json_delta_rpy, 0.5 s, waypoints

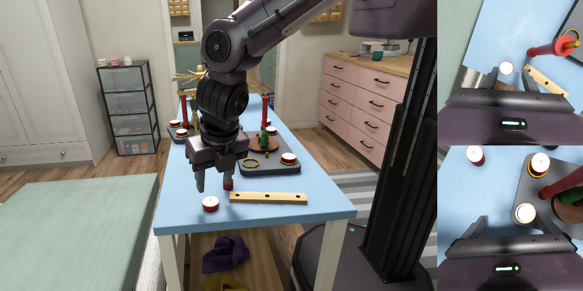R 500 -323 859, -21 36 -91, 81 59 5, 110. L 586 234 889, 10 -28 -96, -94 -35 1, 52. Base. Camera 596 683 1193, -5 -90 -44, -100 7 -4

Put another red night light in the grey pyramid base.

{"right": {"position": {"x": -19.6, "y": -14.4, "z": -4.6}, "rotation": {"roll": -1.1, "pitch": 2.0, "yaw": -0.1}}, "left": {"position": {"x": 14.2, "y": 10.0, "z": -12.5}, "rotation": {"roll": 1.8, "pitch": -0.1, "yaw": 0.8}}, "base": {"forward": -0.2, "left": -0.2, "turn_left": 0.0}}
